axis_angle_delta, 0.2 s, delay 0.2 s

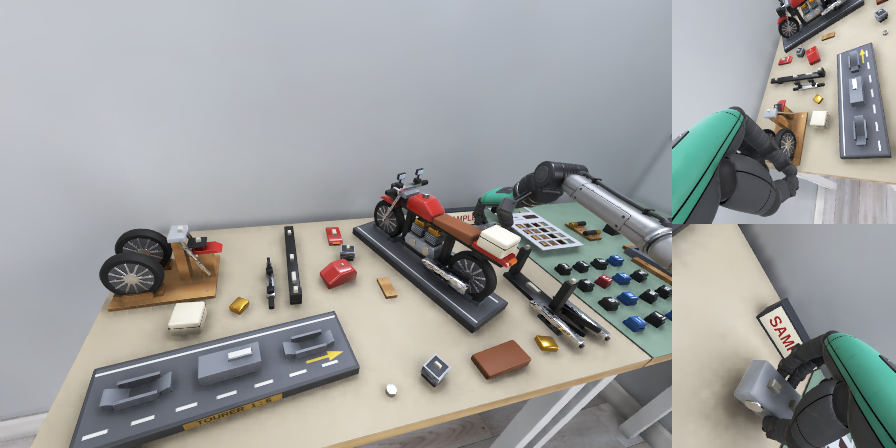R 702 -569 47, 7 -30 -95, 98 21 0, 32, tips 15 22 124, 24 69 125, 6 69 125, -10 40 58, -21 41 53. L 469 300 293, -1 0 -100, -57 82 0, 0, tips 15 -39 123, 18 -50 125, 6 -44 68, -10 -41 61, -22 -41 55. Base. Camera 218 -24 423, 80 -24 -54, -24 -97 7

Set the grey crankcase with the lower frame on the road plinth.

right position: 0.1 -0.1 0.4; gripper: 1.7; thumb: 0.3 3.6 -1.4; index: -0.2 -1.9 -0.6; middle: -0.1 -1.9 -0.8; ring: -0.1 0.2 -0.2; little: 0.0 0.1 -0.2
left position: 0.0 0.0 0.0; thumb: 0.0 -0.2 -0.1; index: 0.0 0.3 -0.1; ring: 0.0 0.0 0.0; little: 0.0 0.0 0.0
base: 0.0 0.0 0.0
